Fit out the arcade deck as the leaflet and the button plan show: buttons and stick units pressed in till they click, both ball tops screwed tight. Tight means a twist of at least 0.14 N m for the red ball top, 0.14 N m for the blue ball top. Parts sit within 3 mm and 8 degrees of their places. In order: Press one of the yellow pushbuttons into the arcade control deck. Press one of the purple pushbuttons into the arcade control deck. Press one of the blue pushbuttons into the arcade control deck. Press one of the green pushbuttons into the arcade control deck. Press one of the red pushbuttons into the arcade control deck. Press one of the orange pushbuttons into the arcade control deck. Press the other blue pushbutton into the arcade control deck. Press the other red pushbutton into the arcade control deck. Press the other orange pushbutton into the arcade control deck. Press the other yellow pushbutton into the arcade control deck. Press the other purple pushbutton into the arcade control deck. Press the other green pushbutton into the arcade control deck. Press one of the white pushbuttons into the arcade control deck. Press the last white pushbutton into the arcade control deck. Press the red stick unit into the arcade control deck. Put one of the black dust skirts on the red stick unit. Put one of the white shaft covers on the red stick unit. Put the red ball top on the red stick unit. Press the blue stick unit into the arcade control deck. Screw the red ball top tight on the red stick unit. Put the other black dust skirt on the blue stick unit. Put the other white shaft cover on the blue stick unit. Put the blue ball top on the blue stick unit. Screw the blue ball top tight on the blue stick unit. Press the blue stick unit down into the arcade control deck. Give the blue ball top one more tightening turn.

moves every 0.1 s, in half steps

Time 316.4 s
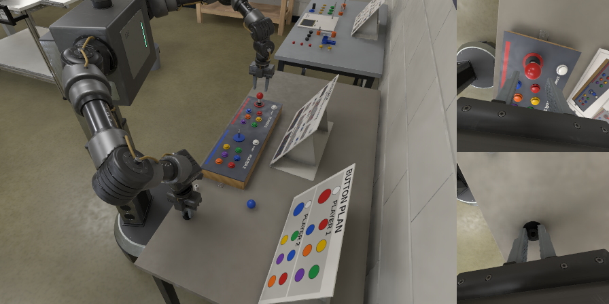C545 R460726393500600500593500463018e442618348 L536692549500600499593500463046e497590585

R523446547500496500500
R540444574e577476545
R552448597e603476568
R556454606500498500500
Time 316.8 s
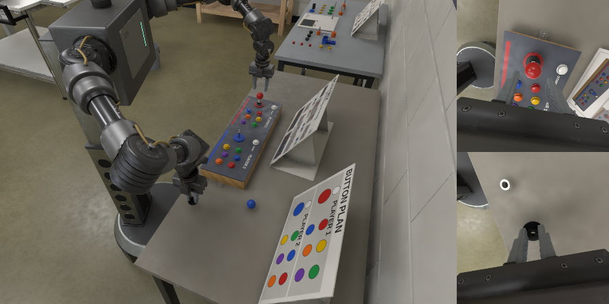C545 R466716405501600500594499465018e453614355 L535692549500600500593500463046e497590585

R558460610500496500500
R558462610500496500500
R558464610500496500500
R556466611
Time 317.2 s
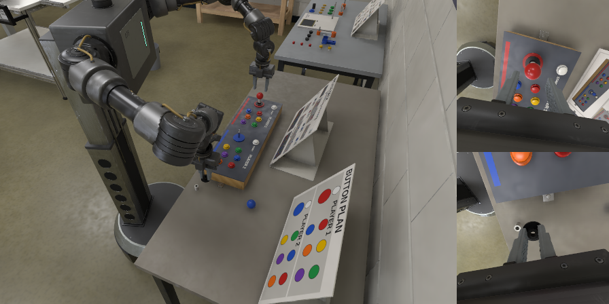C545 R477709426501600500594500467018e471611372 L536692549500600499593500463046e497590585

R556466611500496500500e570478607
R559468612e562476610
R559470612e554476612
R559470612500498500500
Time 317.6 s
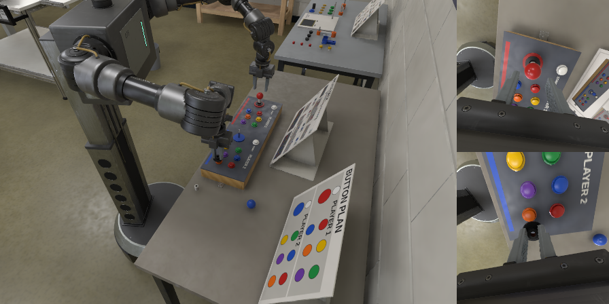C545 R488703447500600500595500469018e484607393 L536692549500600499593500463046e497590585

R558472610500496500500
R557474608
R557476608502496499500
R555480605
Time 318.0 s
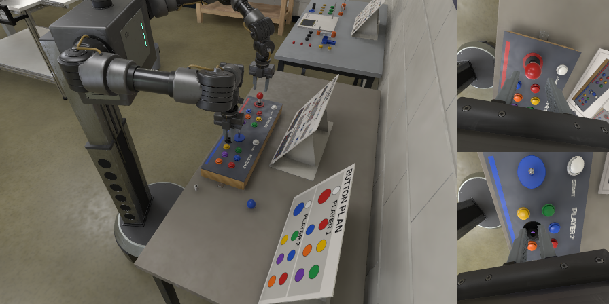C545 R499698468500600500596500471018e490604414 L536692549500600499593500463046e497590585

R548488593
R539498577499498498500e504486588
R528506553e503482571
R519512533e500486550
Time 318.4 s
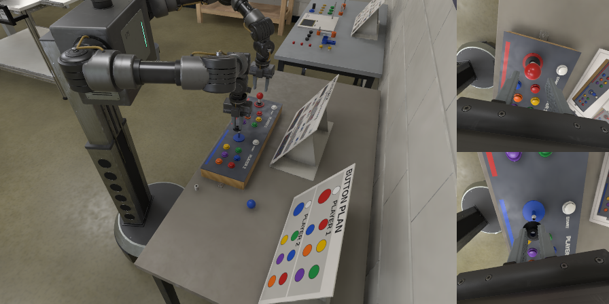C545 R507697483500600500596500472018e491602431 L536693549500600499593500463046e497590585

R509510516502498499500
hold
hold
hold
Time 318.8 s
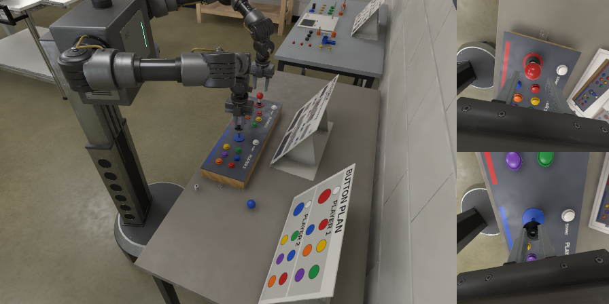C545 R509698485500600500596500473018e491602433 L536692549500600499593500463046e497590585

hold
R501504502
R501512502
R501518502
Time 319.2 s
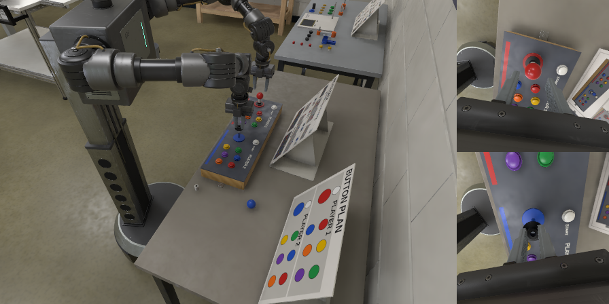C545 R509699485500600500596500473018e491602434 L536692549500600499593500463046e497590585

R502522499
R502522499
R500522500
R498518501
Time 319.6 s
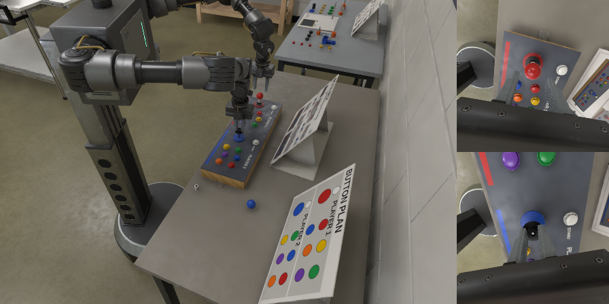C545 R509703485500600500596500473018e491606434 L536692549500600499593500463046e497590585

R500512500
R500506500
hold
hold
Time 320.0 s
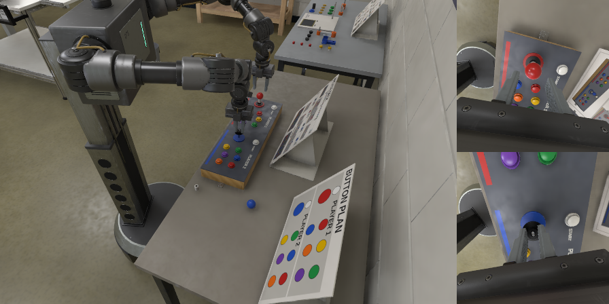C545 R509705485501600500596500473018e491607435 L535692549500600499593500463046e497590585

hold
hold
hold
hold
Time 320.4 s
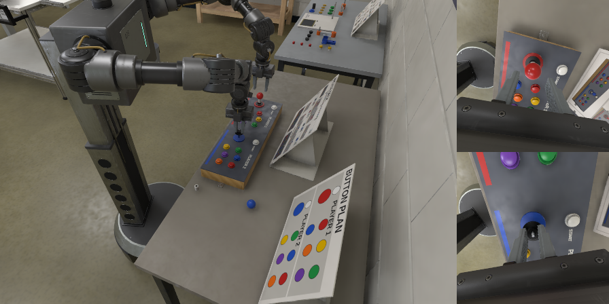C545 R509705485500600500596500473018e491607435 L536692549500600499593500463046e497590585

R500498500
hold
hold
hold
R498510501
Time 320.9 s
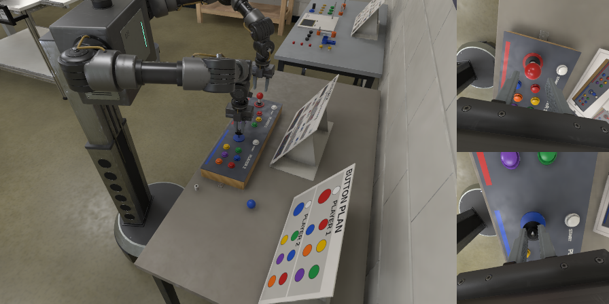C545 R509705485500600500596500473018e491607435 L536692549500600499593500463046e497590585

R498524501
R498532501
R500532500
R500524500
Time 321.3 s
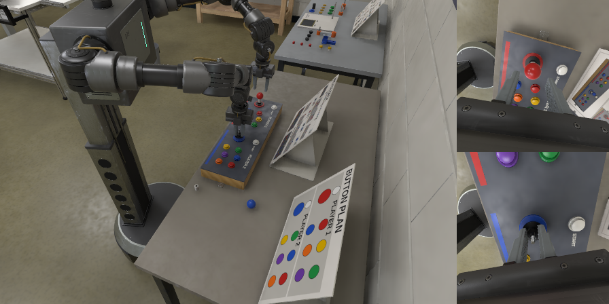C545 R509710485500600501596500473018e490610435 L536692549500600499593500463046e497590585

R500514500
R498506501
hold
hold
hold
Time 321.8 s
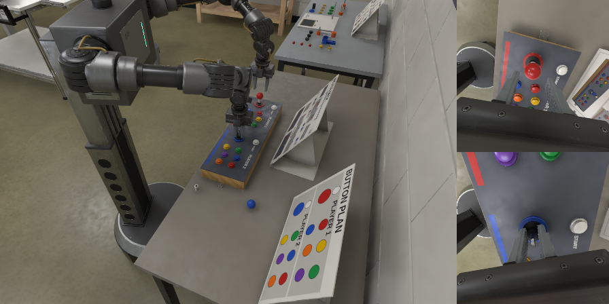C545 R509712485500600500596500473018e490612436 L536692549500600499593500463046e497590585

hold
R500500500500500500515
R500500500500500500513
hold
hold
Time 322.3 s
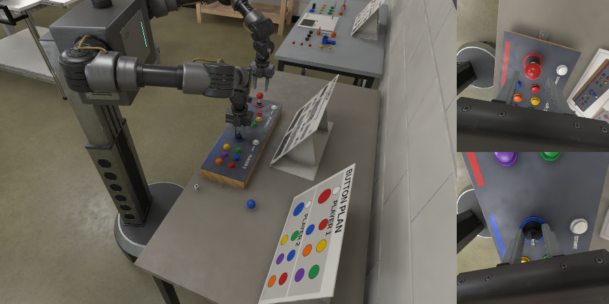C545 R509712486500600500596500473031e490612436 L536692549500600499593500463046e497590585

R500496500
R500480500
R500458500
R497432497
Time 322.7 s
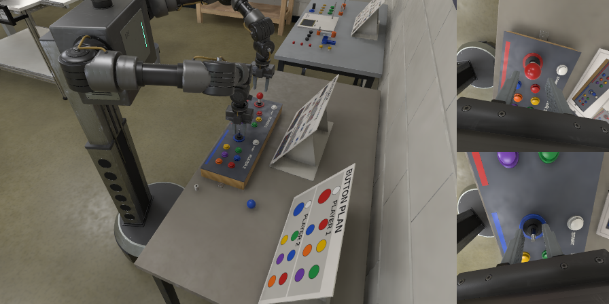C545 R509707485500600500596500473031e491609435 L536692549500600499593500463046e497590585

R491414491e505432476
R477418469
R460440444
R443472420
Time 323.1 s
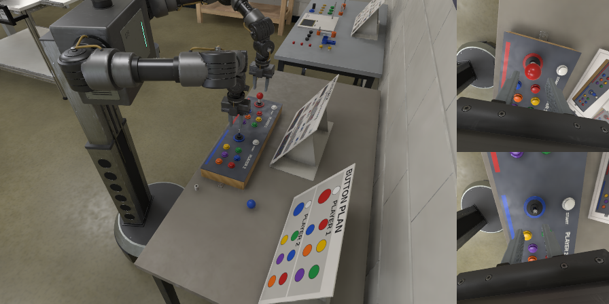C545 R504693479501600500596499473031e491598427 L536692550500600499593500463046e497590585

R432496407
R430516402
R429526405
R430532406e480520415
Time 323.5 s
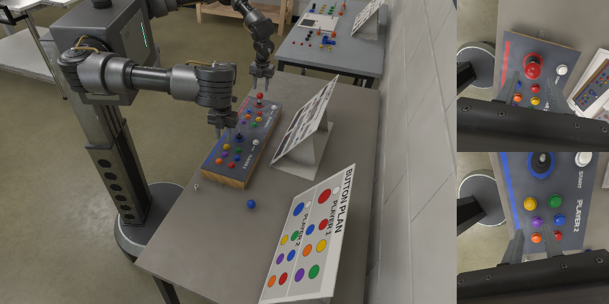C545 R491696461501600501596499473031e489600408 L536692549500600499593500463046e497590585

R431536408
R432538407
R430544406
R433544409
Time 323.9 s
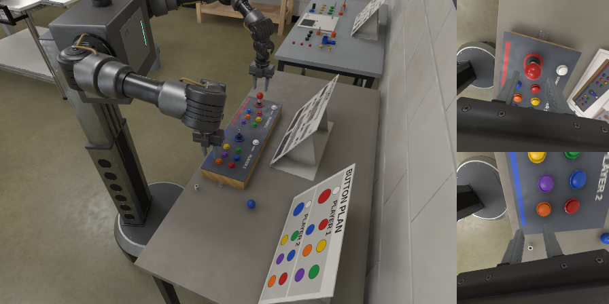C545 R478703443501600500596499473031e483605392 L536692549500600499593500463046e497590585

R435548413
R440552419
R448552431e456536436
R463548451e466534458
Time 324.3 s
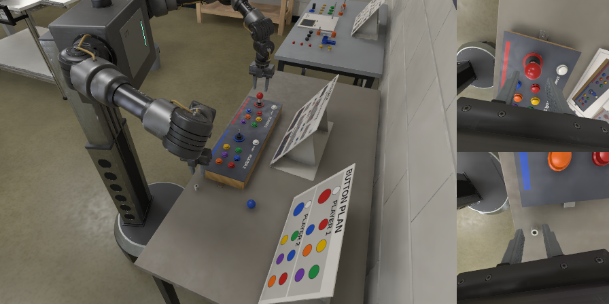C545 R467713429501600500596500473031e474613377 L535692549500600499593500463046e497590585

R479540472
R492524488
hold
hold
